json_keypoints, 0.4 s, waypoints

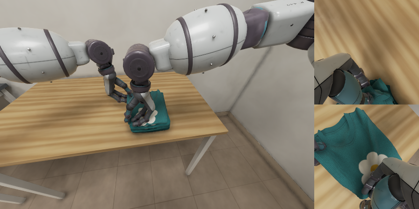R 567 43 896, -14 64 -76, 18 -74 -65, 14, tips 21 41 153, 30 75 155, 6 75 155. L 741 54 891, -3 -71 -70, -4 -70 71, 2, tips 21 -46 154, 29 -70 155, 6 -67 155. Base. Head -10 42. Camera 256 -15 1250, 73 -13 -67, -17 -98 0
{"right": {"points": [584.0, -33.8, 987.3, 563.7, 55.2, 907.5, 569.8, 30.0, 885.3], "thumb": [21.4, 40.7, 153.3], "index": [30.0, 75.2, 154.9], "middle": [5.6, 75.3, 154.7]}, "left": {"points": [745.4, 140.0, 975.4, 740.9, 46.7, 899.3, 741.8, 62.2, 883.5], "thumb": [21.4, -45.7, 153.7], "index": [29.5, -69.7, 154.8], "middle": [5.8, -66.9, 154.9]}, "base": [0.0, 0.0, 0.000], "head": [-0.174, 0.733]}

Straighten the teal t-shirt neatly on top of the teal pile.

{"right": {"points": [583.8, -33.9, 986.8, 563.2, 55.8, 907.7, 569.6, 29.4, 884.2], "thumb": [21.8, 40.9, 153.1], "index": [30.3, 78.1, 155.8], "middle": [5.5, 76.0, 154.9]}, "left": {"points": [745.7, 143.0, 973.9, 741.4, 50.9, 896.4, 742.2, 65.3, 881.9], "thumb": [21.3, -48.7, 153.2], "index": [29.5, -60.6, 154.6], "middle": [5.8, -60.9, 154.9]}}
